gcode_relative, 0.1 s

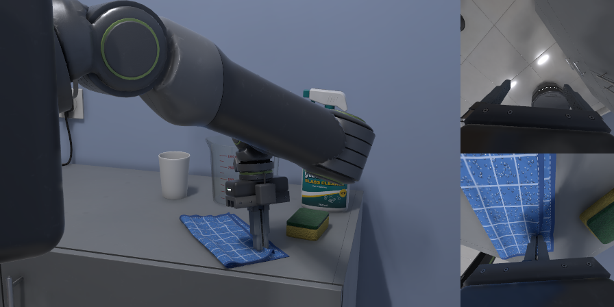R 328 -591 16, -21 2 -98, -10 -100 0, 2. L 640 234 55, 0 0 -100, 0 -100 0, 110. Camera -566 -14 461, 84 -48 -25, -49 -87 1

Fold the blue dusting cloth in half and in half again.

T1 G91 G1 X-0.2 Y-0.1 Z3.4 A0.0 B0.0 C0.0 S0.0
